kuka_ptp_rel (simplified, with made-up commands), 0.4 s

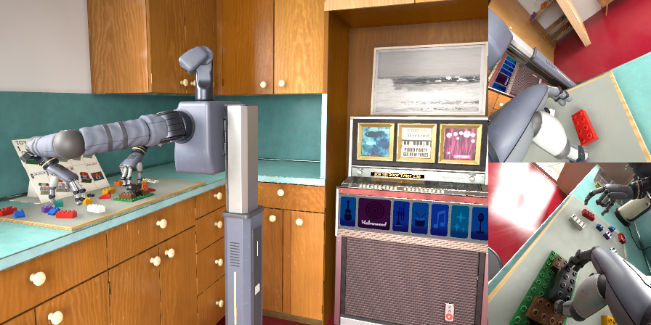R joints 96 32 -109 114 98 -37 -14, 402 9 71, -2 -1 -100, -1 100 -1, 58, tips 15 12 124, 23 84 125, 6 84 125, -10 43 56, -22 42 51. L joints 75 64 -81 90 110 -112 -132, 409 376 72, 0 0 -100, 95 30 0, 85, tips 15 4 124, 23 -96 125, 6 -97 125, -10 -40 66, -21 -39 60. Torso joints 743. Base. Camera -809 1490 413, 42 -90 -13, -91 -42 -1

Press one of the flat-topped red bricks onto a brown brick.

R: PTP_REL {A1 -0.98, A2 0.17, A3 -0.04, A4 -0.18, A5 -0.42, A6 0.75, A7 -1.05}
R: GRIP(42.8)
L: PTP_REL {A1 -2.84, A2 -0.84, A3 -0.64, A4 -1.29, A5 -1.99, A6 2.81, A7 -1.77}
L: GRIP(70.6)
L: SET_thumb({thumb_x 0.1, thumb_y -6.2, thumb_z 0.2})
L: SET_index({index_x 0.0, index_y 4.8, index_z 0.0})
L: SET_middle({middle_x 0.0, middle_y 3.9, middle_z 0.2})
L: SET_ring({ring_x 0.0, ring_y 0.0, ring_z -1.1})
L: SET_little({little_x 0.5, little_y 0.9, little_z 0.5})
